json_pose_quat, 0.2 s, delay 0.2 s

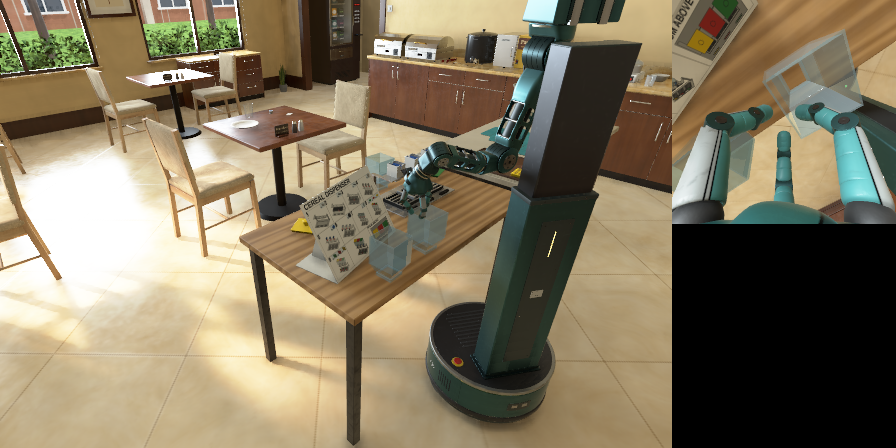R 59 377 924, 7 -14 -99, -52 -85 8, 32, tips 0 -24 153, 21 12 153, -22 12 153. Base. Camera -1120 879 1613, 85 -14 -51, -18 -98 -2
{"arm": {"position": [0.059, 0.377, 0.924], "rotation": [0.056, 0.960, -0.268, 0.054], "gripper": 0.032, "thumb": [0.000, -0.024, 0.153], "index": [0.021, 0.012, 0.153], "middle": [-0.022, 0.012, 0.153]}, "base": [0.000, 0.000, 0.000]}

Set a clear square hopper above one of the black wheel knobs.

{"arm": {"position": [0.058, 0.375, 0.895], "gripper": 0.018, "thumb": [0.000, -0.017, 0.153], "index": [0.014, 0.008, 0.153], "middle": [-0.015, 0.008, 0.153]}}
